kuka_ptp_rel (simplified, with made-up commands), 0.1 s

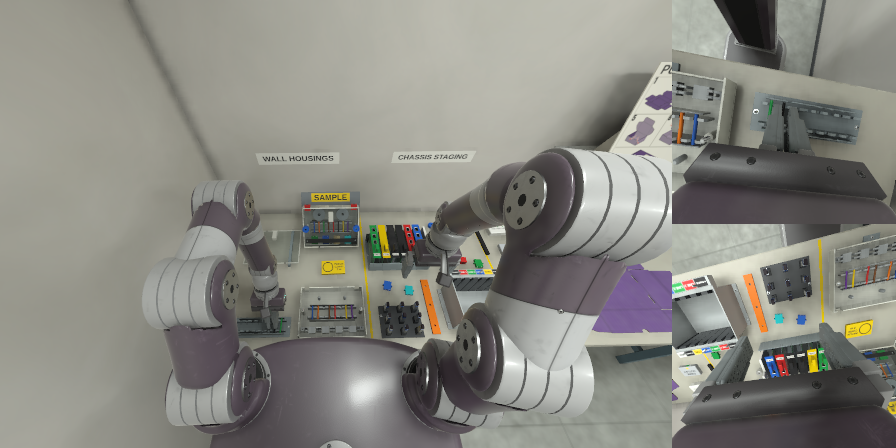R joints 11 3 18 128 0 31 -11, 321 -238 255, 0 0 -100, 0 100 0, 94. L joints 2 35 44 102 -2 24 1, 250 200 51, -43 0 -90, -2 100 0, 9. Torso joints 796. Base. Head 0 52. Camera 18 0 846, 62 0 -78, 0 -100 0

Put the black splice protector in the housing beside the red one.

R: PTP_REL {A1 -0.02, A2 0.08, A3 -0.02, A4 -0.09, A5 -0.01, A6 0.05, A7 0.03}
L: PTP_REL {A1 -0.02, A2 0.66, A3 0.09, A4 -0.52, A5 -0.01, A6 -0.21, A7 0.03}
L: GRIP(9.5)
